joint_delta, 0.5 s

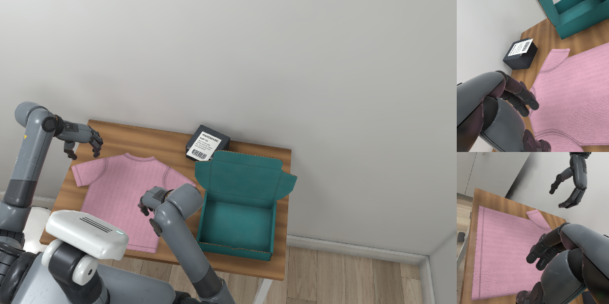R joints 15 13 -37 136 29 -99 -2, 399 18 162, 0 -1 -100, 46 89 -1, 41, tips 17 18 123, 26 75 124, 6 76 124, -15 77 121. L joints 19 30 10 107 61 -101 -38, 548 303 151, -1 0 -100, -55 84 0, 47, tips 17 -15 124, 26 -78 125, 6 -79 125, -15 -79 121. Torso joints 638. Base. Camera -161 -246 1323, 59 8 -81, 24 -97 8

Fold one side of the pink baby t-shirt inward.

R594496390400556593494501t500501500i500499500m500500500r500500500 L517551477407577511376501t500499500i500500500m500500500r500500500 B500500500
